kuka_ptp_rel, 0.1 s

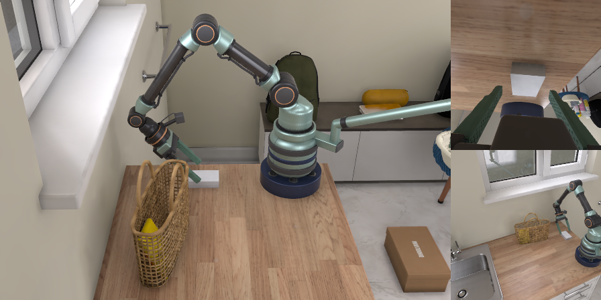R joints 50 45 101 75 1, 176 -208 47, -43 51 -75, -77 -64 1, 80. Camera 1074 596 881, -66 -52 -54, -62 79 0

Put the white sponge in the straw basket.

PTP_REL {A1 -0.01, A2 1.44, A3 -0.60, A4 -0.75, A5 0.36}
